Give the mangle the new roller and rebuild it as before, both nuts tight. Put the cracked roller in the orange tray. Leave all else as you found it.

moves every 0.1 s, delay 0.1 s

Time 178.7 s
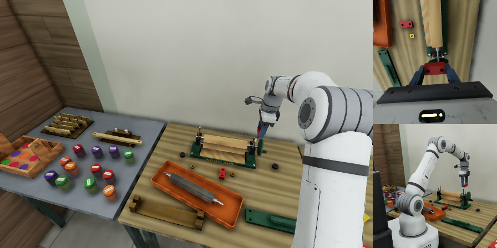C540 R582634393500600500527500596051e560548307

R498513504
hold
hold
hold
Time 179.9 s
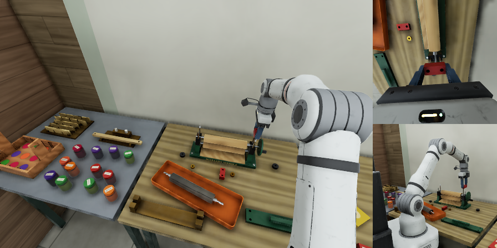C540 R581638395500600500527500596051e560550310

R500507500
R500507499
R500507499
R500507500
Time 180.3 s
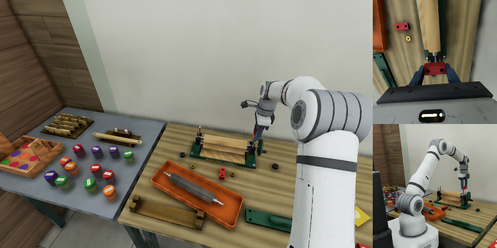C540 R581641395500600500527500596051e560551310

R500507500
R500507500
R500506500
R500507500
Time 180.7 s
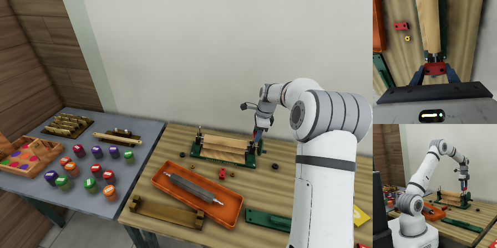C540 R581643395500600500527500596051e560552311

R500501500
hold
hold
hold
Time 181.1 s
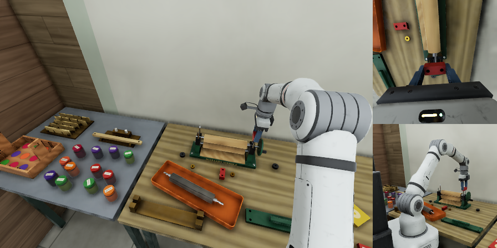C540 R581643395500600500527500596051e560552311

hold
hold
hold
R499501500
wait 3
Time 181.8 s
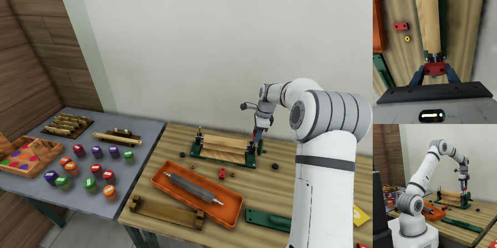C540 R581643395500600500527500596051e560552311

R500502500
hold
R500504500
R500505500
R500507500
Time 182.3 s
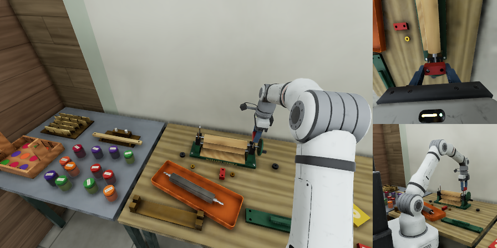C540 R581644395500600500527500596051e560552311

R500507500
R500507499
R500507500
R500507500
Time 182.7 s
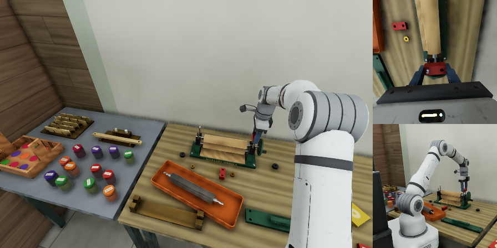C540 R581646395500600500527500596051e560553312

R499507500
R499507500
R500507500
R500507500
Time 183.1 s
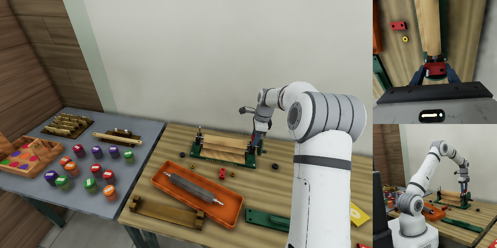C540 R581649395500600500527500596051e560554313

R500507500
R500507500
R500507500
R500507500
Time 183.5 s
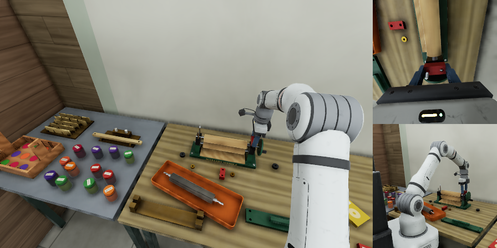C540 R581651395500600500527500596051e561554314

R500507500
R500507500
R500507500
R500505500
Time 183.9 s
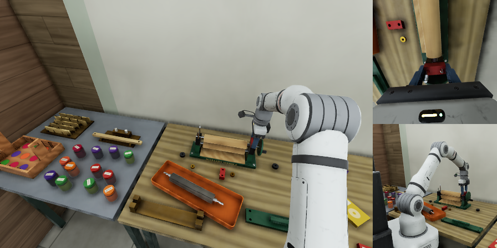C540 R581654395500600500527500596051e561555314

hold
hold
R500501500
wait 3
R500501500500500500521
hold
hold
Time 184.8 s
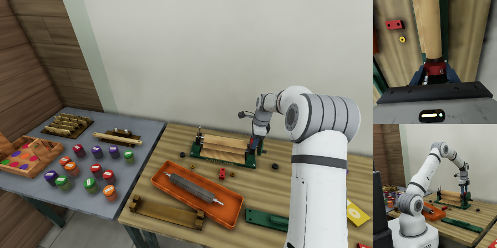C540 R581654395500600500527500596051e561556315

hold
R500501500
hold
R500500500
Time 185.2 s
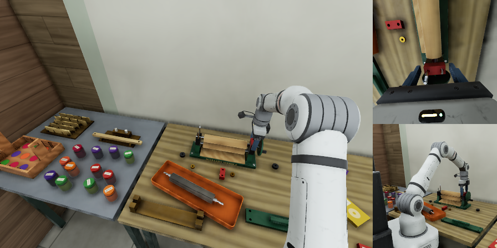C540 R581654395500600500527500596072e561556315

R500492500
R499481499
R494472495
R487471491
